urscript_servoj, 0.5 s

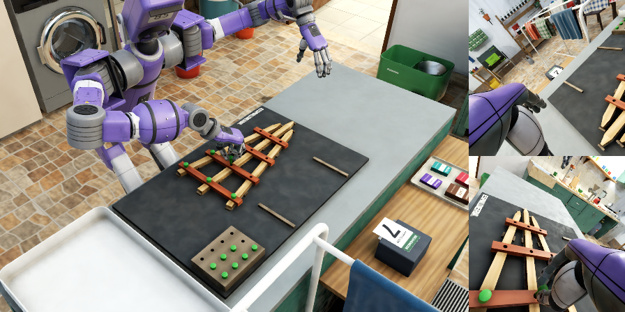R joints 138 40 -109 118 82 -39 24, 467 2 73, 1 5 -100, 49 87 4, 5, tips 15 35 124, 24 55 125, 6 56 125, -10 43 56. L joints 122 85 -59 106 94 -83 8, 472 387 229, 0 0 -100, -97 25 0, 96, tips 15 12 123, 21 -106 124, 4 -106 125, -13 -107 122. Torso joints 342. Base. Camera 1214 -783 1007, -52 55 -65, 73 68 0
servoj([2.4088, 0.6941, -1.9012, 2.0663, 1.4399, -0.6778, 0.4103]) # right
rq_move(241) # right
set_thumb([0.015, 0.035, 0.124]) # right
set_index([0.024, 0.055, 0.125]) # right
set_middle([0.006, 0.056, 0.125]) # right
set_ring([-0.010, 0.043, 0.056]) # right
servoj([2.1329, 1.4799, -1.0371, 1.8493, 1.6337, -1.4409, 0.1419]) # left
rq_move(0) # left
set_thumb([0.015, 0.012, 0.123]) # left
set_index([0.021, -0.106, 0.124]) # left
set_middle([0.004, -0.106, 0.125]) # left
set_ring([-0.013, -0.107, 0.122]) # left
set_torso([0.342])
set_base([0.000, 0.000, 0.0000])

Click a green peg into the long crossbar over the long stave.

servoj([2.3961, 0.6855, -1.9381, 2.0618, 1.3955, -0.6426, 0.4310]) # right
rq_move(255) # right
set_thumb([0.016, 0.054, 0.117]) # right
set_index([0.022, 0.047, 0.122]) # right
set_middle([0.005, 0.045, 0.120]) # right
servoj([2.1350, 1.4779, -1.0356, 1.8468, 1.6337, -1.4440, 0.1415]) # left
set_torso([0.341])
